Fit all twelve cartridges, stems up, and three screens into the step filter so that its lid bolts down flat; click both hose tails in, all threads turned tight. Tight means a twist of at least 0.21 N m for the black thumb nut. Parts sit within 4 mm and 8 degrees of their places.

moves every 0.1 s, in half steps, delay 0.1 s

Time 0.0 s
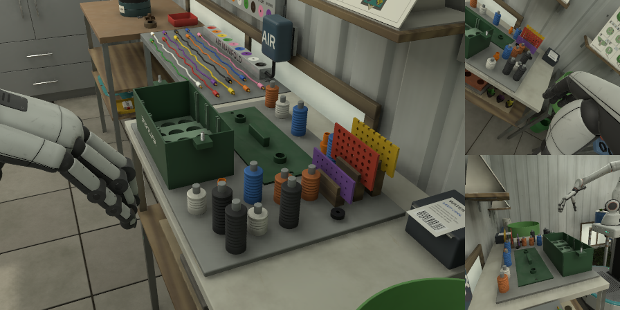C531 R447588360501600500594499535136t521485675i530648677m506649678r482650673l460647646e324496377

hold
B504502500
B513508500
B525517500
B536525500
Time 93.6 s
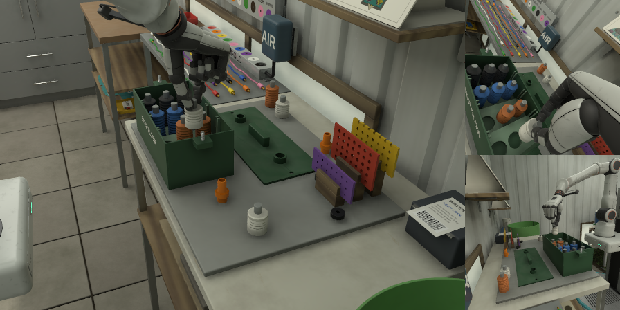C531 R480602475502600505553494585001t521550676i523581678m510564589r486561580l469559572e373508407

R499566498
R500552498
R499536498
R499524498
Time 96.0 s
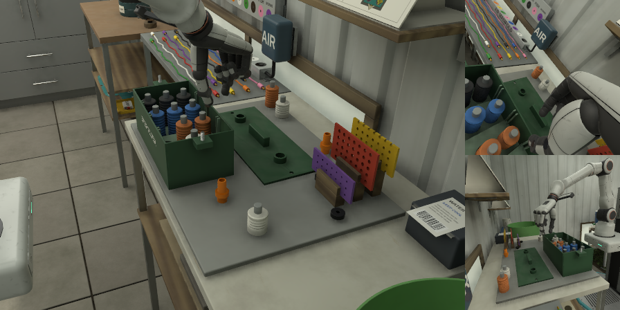C531 R493608499502600505560494580024t521535676i522598678m509562605r486557593l470556584e392511417

R547508592506512493500
R547512592505512495500
R547514592503512495500
R548514590504512493500
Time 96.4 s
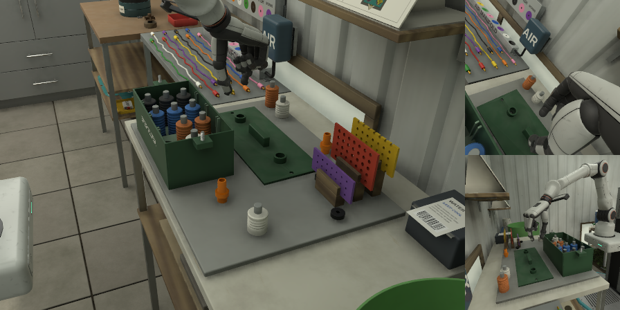C531 R505610520504600507567492574024t521535676i522598678m509562605r486557594l470556584e404517429

R548514590504512493500
R549516593505512495500
R549518595505512495500
R549516593503512495500
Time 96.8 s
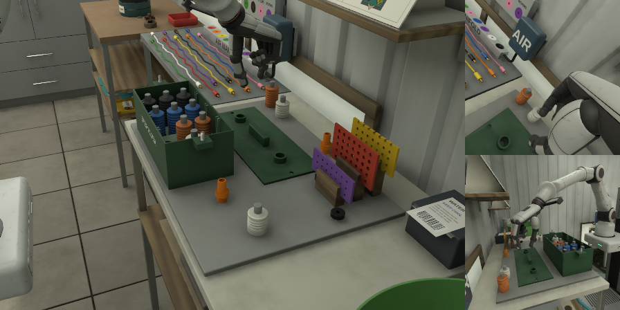C531 R515614540507600507573490567024t521535676i522598678m509562605r486557594l470556584e415528443

R548514590503510495500
R545520583503508495500
R540526572503506495500
R531524551
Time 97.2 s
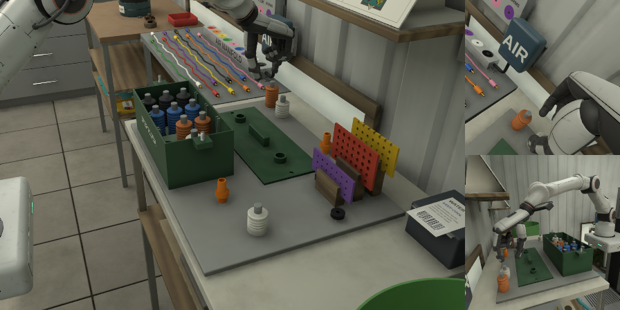C531 R526618560508599507578489562024t521535676i522598678m509562605r486557594l470556584e425546458

R519518532
R509508515
hold
hold
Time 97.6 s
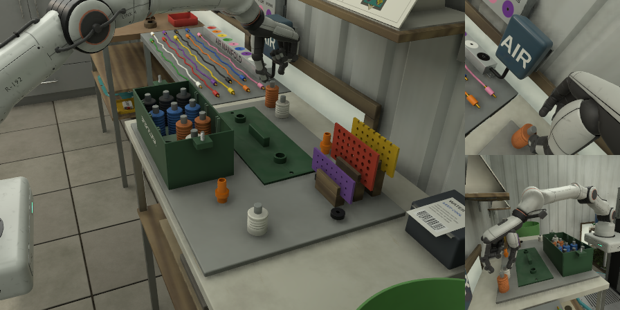C531 R530623568510599508579488561024t521535676i522598678m509562605r486557594l470556584e429559464

hold
R501512496500500498500t500502500
R501522494t500504500i499497500
R501524494t500504500
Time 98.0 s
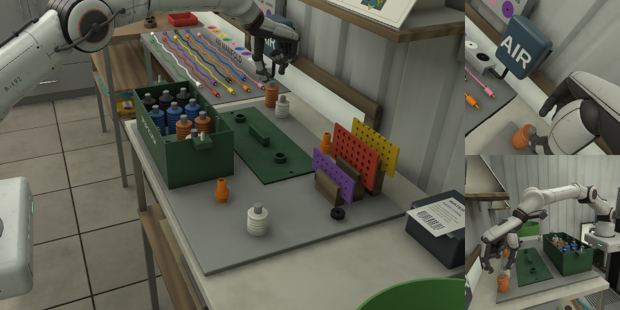C531 R531623568511599508578486560024t521535676i522598678m509562605r486557594l470556584e429558464

R499520496t500504500i500497500
R499510498t500503500i500496500
R499502498t500503500
Rt500503500i500496500
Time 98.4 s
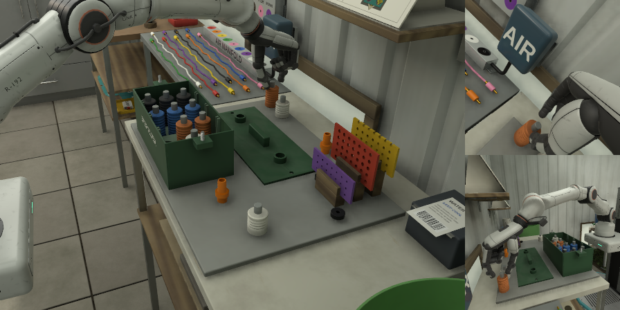C531 R531628568511599508578486561017t521540676i522595678m509562605r486557594l470556584e429559464

Rt500503500i500496500
Rt500503500i500496500
Rt500503500i500496500
Rt500503500i500496500
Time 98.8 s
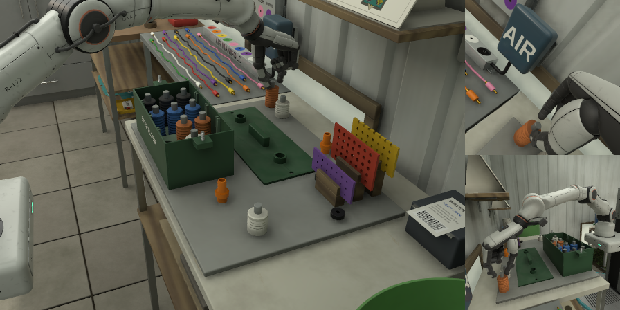C531 R531628568511599508578486561011t522544676i522590678m509562606r486557594l470556584e429559464

Rt499503500i500496500
Rt499503500i500496500
Rt500504500i501496500
Rt500504500i500495500
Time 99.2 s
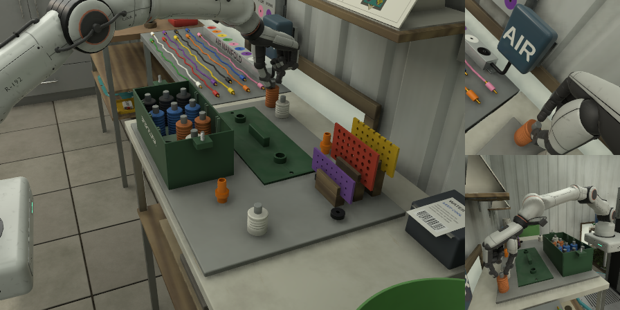C531 R531628568511599508578486561005t521547676i522585678m509562606r486557594l470556584e429559464

Rt500504500i500495500
Rt500501499i500498499
Rt501506498i501494498m500500497r500500498l500500498
Rt502511496i502490496m500499495r500500496l501500496
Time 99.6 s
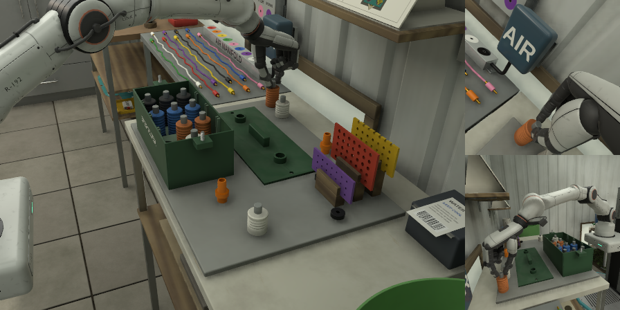C531 R531628568511599508578486561002t521549677i522582679m509562606r486557594l470556584e429559464

R499496498t502512496i502489496r500500496
Rt501512497m500500495r500500496l501501496
Rm500500495r500500496l501501496
Rt501512497r500501496
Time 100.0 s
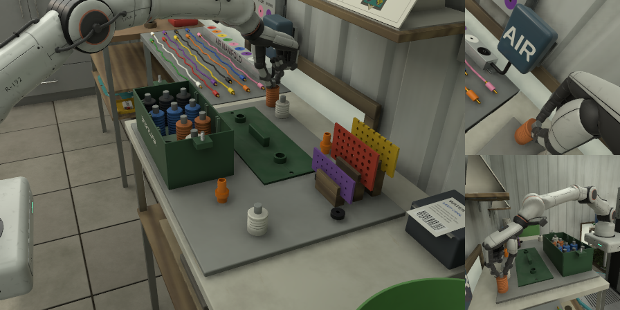C531 R531628568511599508578486561000t522550676i523581677m509562600r486557589l470556580e429559464

Rm500500496r500501496l500501497
R497488495m500500496r499501496l500501497
R497474495
R489460485500496500500m500500496r499501497l500501497
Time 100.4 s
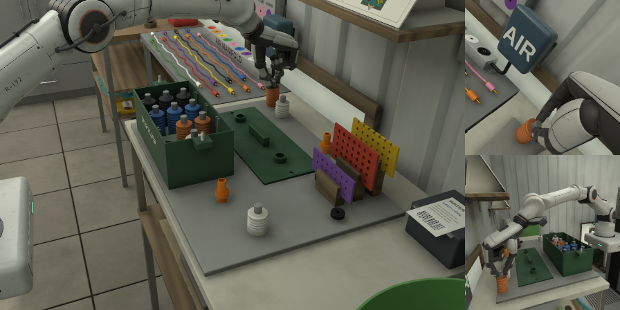C531 R531628568511599508578486561000t521550676i523581677m509562595r486558584l470558575e429558464

R477454469500488500500
R461452451502480500500m500501497r500502498l500501498
R446450435502474500500
R437448422500470502500m500502498r500502499
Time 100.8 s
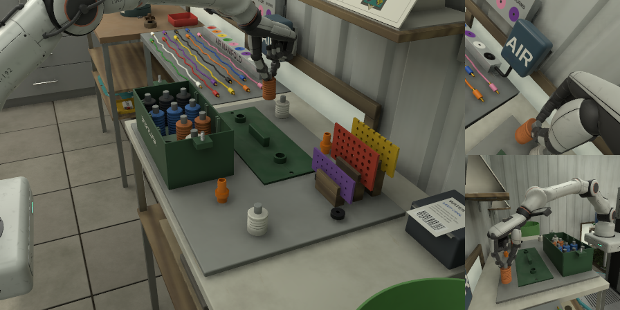C531 R526619562511599510573485567000t522550676i523581678m509563591r486559581l469559573e425546458

R435450420500466502500
R437450421499462504500
R439452423499462504500
R440450425499460504500
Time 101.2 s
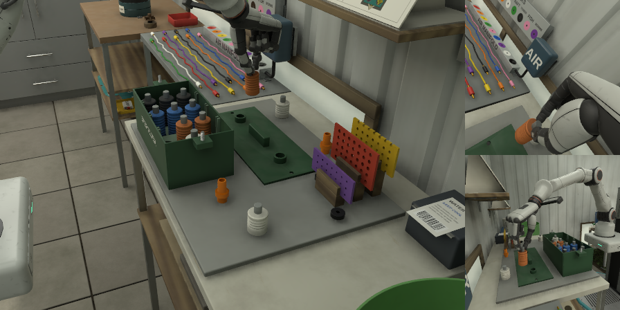C531 R513609546510599512554485582001t522550676i523581678m510565589r486560580l469559572e416528443

R442450428499460506500
R442450428499460506500
R440452427499460506500
R440458425499462504500
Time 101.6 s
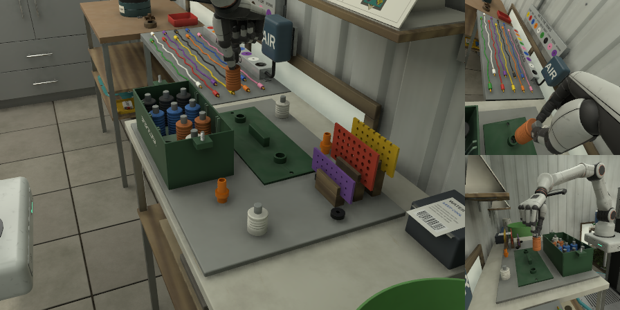C531 R500598531506599514528485595001t522550676i523581678m510565589r486560580l469559572e408519431

R439464423499462504500
R435474422499460506500
R432480419497460505500
R430488419497464505500
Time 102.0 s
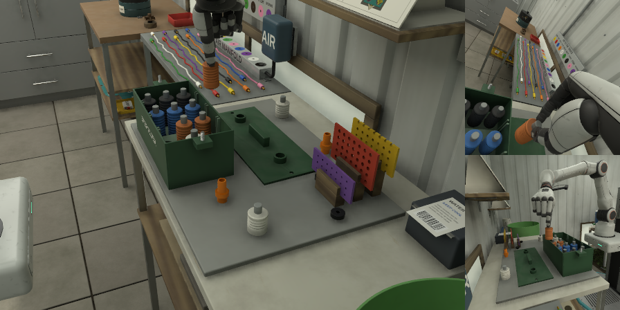C531 R486591515502599515500485599001t522550676i523581678m510565589r486560580l469559572e401514422

R426494418497466505500
R427504420497470505500
R434512426497476505500
R446516437497484505500
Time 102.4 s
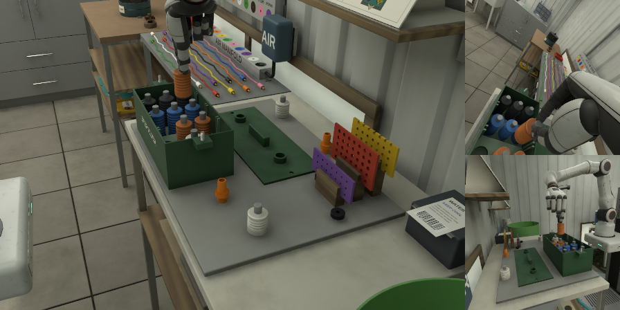C531 R471590498499599515477485596001t522550676i523581678m510565589r486560580l469559572e392511416

R462516455
R480512474497496503500
R490504489
hold
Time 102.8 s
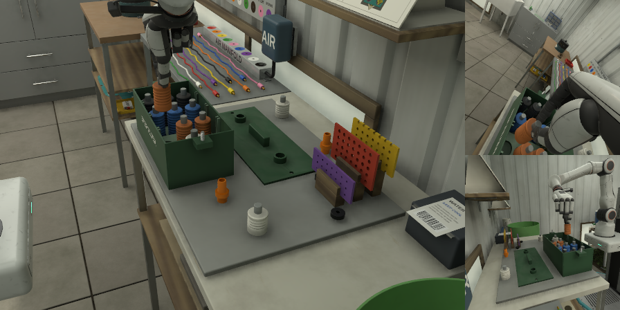C531 R462594488497599514470485594001t522550676i523581678m510565589r486560580l469559572e386510412

hold
hold
R502518500494500500500
R501542502490500498500
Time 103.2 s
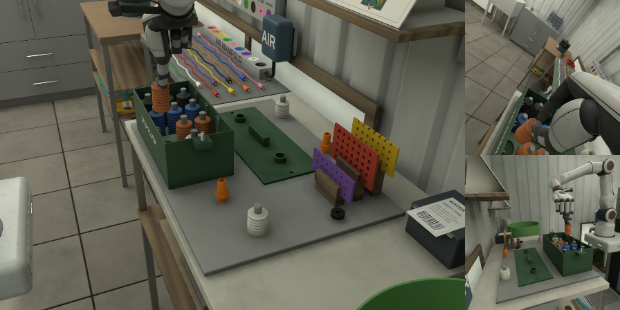C531 R462594488496599513469486594001t522550676i523581677m510565589r486560580l469559572e387510412

R501568502492500498500
R500580498496500499500
R499580498
R499564498
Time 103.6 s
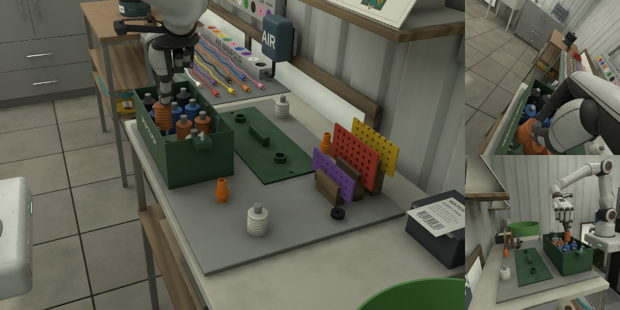C531 R462608488496600507469492595001t522550676i523581677m510565589r486560580l469559572e391511415

R499546498
R499530498
R499514498
hold
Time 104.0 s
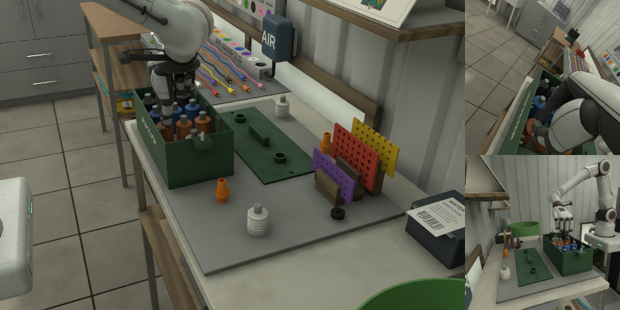C531 R462619488496600507469492595001t521550676i523581677m510565589r486560580l469559572e395512417

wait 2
Rt501506498i501495498
Rt500499500i500499500
Ri500501500
Rt500499500i500501500
R499496498t500498500i500502500
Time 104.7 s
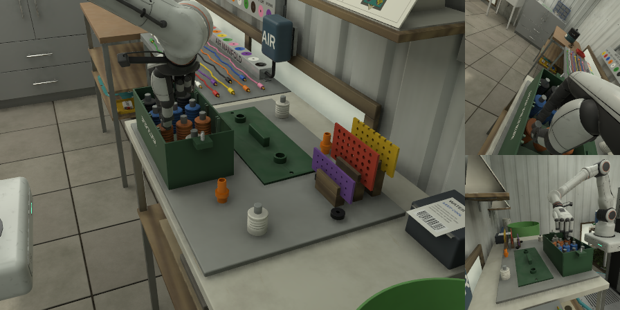C531 R462620488496600508469492595004t521549676i523583678m510565589r486560580l469559572e395512417

R499490498t500497500i499503500
R500474498t500492500i499509500m500497504r500499502l501498505
R500460498t500488500i499513500m500499505r500497509l500498504
R507454489500502500500i499511500m499498511l501498508
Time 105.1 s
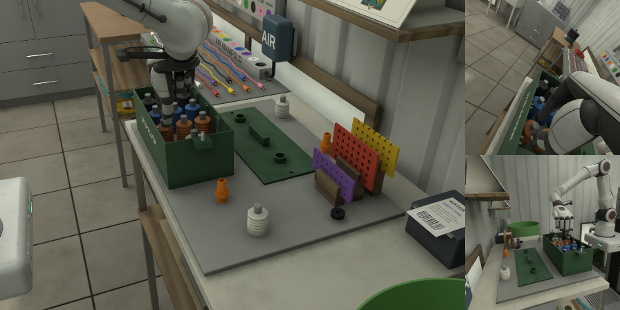C531 R462616488497600508469492595012t521543676i522589678m510563591r486560582l469558575e394511416

R518460476500504500500m499501507r500499504l500499505
R538464456500506500500m500500503r500500503
R553470437500510500500m500500503r500500503l500500502
R564476423498514500500m500500503l501500502
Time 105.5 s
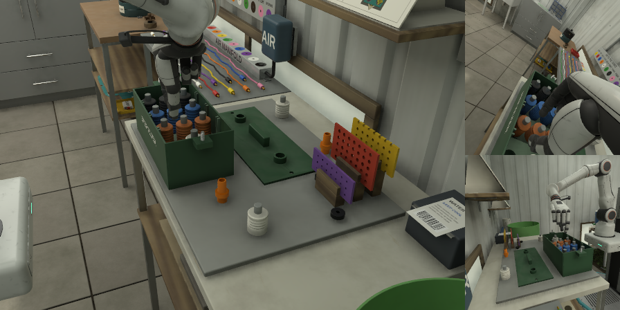C531 R468608482497600508473492596024t521535676i522598678m509562599r486557589l469556581e392511414

R570482418498514500500m500500503r500500503l501500502
R572490417498514500500m500500503r500500503l501500502
R572500419498516500500m500500503
R572510419498516500500m500500503l500499502
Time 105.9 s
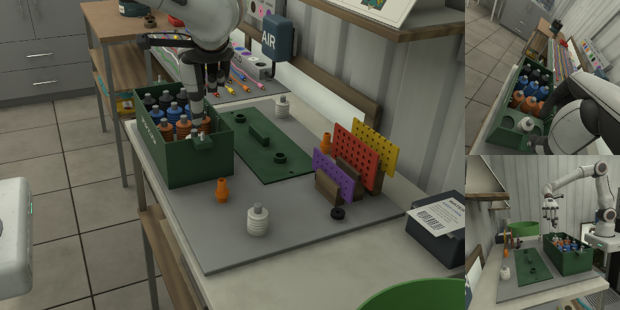C531 R483604464498600508484492598024t521535676i522598678m509562603r486557593l470556583e397512411

R569522420498514500500
R565532419498514500500
R562542418498514500500
R560548418497514497500
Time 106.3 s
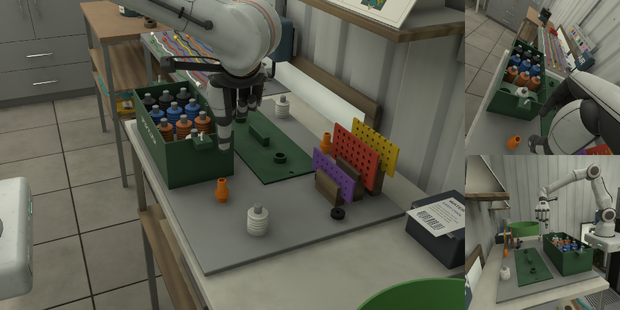C531 R498610446499600508495492600024t521535676i522598678m509562605r486557594l469555585e407515408

R554552423497512497500
R551554428499510498500
R544554439499506498500
R531544456
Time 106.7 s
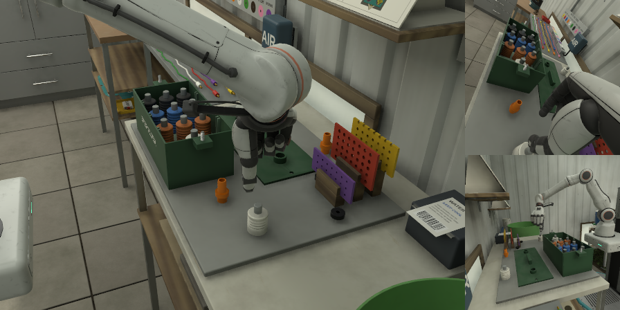C531 R510621430499600508503492600024t521535676i522598678m509562605r486557594l469555585e418521402

R521530472
R509514488
hold
hold
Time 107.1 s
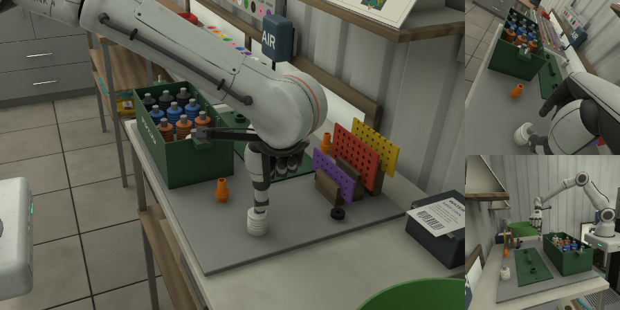C531 R514627424500600507503493600024t521535676i522598678m509562605r486557594l469555585e424525400

hold
R498498500500502500500
R498500500t500502500i500498500
R498510500t500505500i500496500
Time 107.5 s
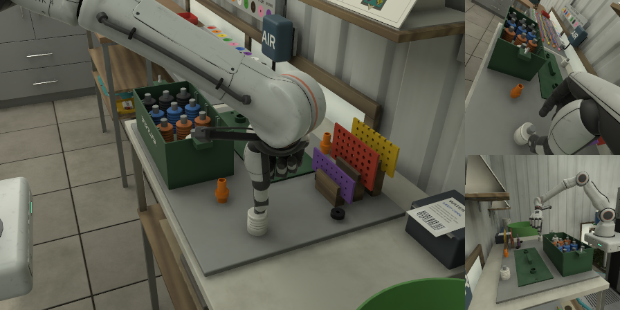C531 R514627424500600507504493600024t521535676i522598678m509562605r486557594l469555585e424525400

R498522501500500498500
R496528501t500504500i500496500
R496524499t500504500i500496500
R498512500i500496500
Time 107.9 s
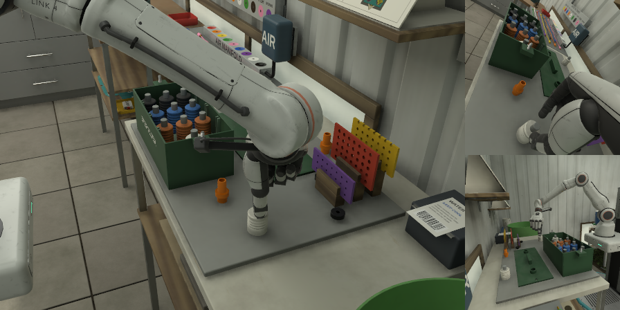C531 R514632425501600507504493600016t521540676i522594678m509562605r486557594l469555585e425525399

Rt500504500i500496500
Rt500503500i500496500
Rt500504500i500496500
Rt500504500i500495500
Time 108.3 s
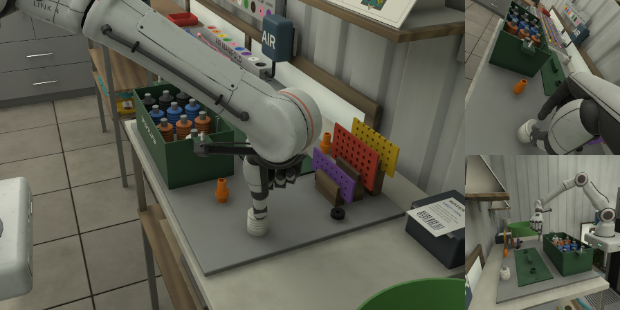C531 R514633425501600507504493600010t522545676i522589678m509562605r486557594l469555585e426526399

Rt500504500i500495500
Rt499504500i500495500
Rt500504500i501495500
Rt500499500i500497500
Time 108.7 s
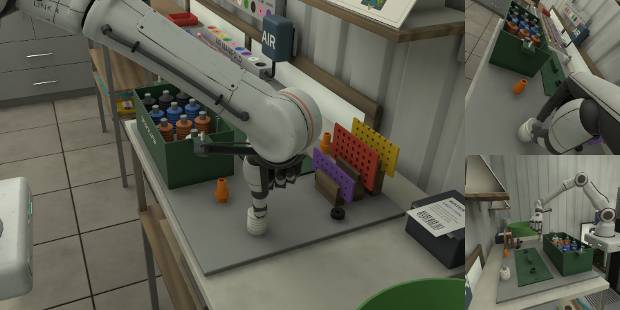C531 R514633425501600507504493600003t521549677i522584678m509562605r486557594l469555585e426526399

Rt501503499i501496499m500500499r500500499l501501499
Rt501508497i501493497m500500496r500500496l501501496
Rt501512496i501491496m500499495
Rt501511497i501491497m500500495r500500496l501501496
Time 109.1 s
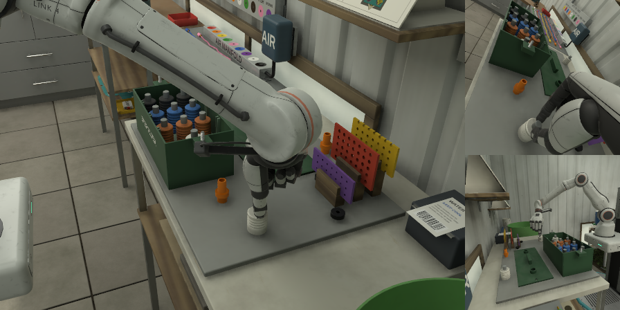C531 R514633425501600507504493600001t521550676i523582678m509562602r486557591l470556582e426526399

Rt501511497i502490497m500500495r500500496l501501496
Rm500500496r500500496
R498498501m500500496r500501496l500501497
Ri501489497m500500496r500501496l500501497
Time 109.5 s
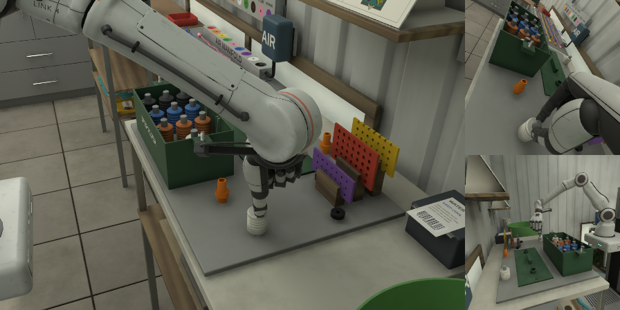C531 R514633425501600507504493600000t521550676i523582678m509562597r486557586l470557578e426526399

Rm500500496r499501496l500501497
Rt502511497m500500496r499501496l500501497
Ri502489496m500501496l500501497
R496490499
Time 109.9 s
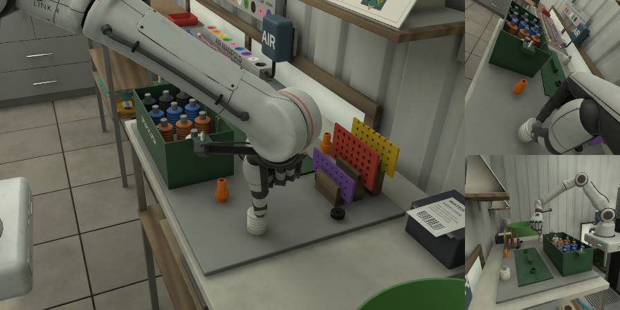C531 R514633425501600507504493600000t521550676i523581678m510562592r486559581l469559574e426526399

R496476501m500502498r500502498
R488462505
R477450517
R460440529500502500500
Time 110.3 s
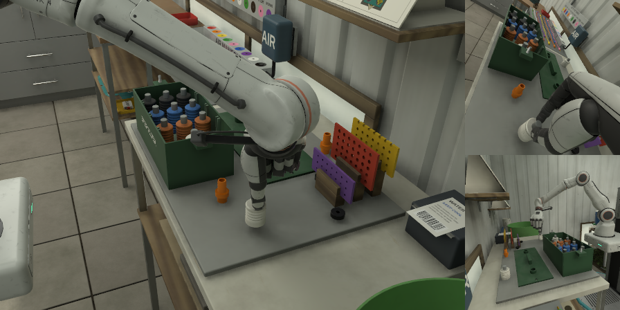C531 R513627426501600507504493600002t522550676i523581678m510564589r486560580l469559572e423524400

R443434539500504500500
R435434548500504502500
R432436549500504502500
R432440549
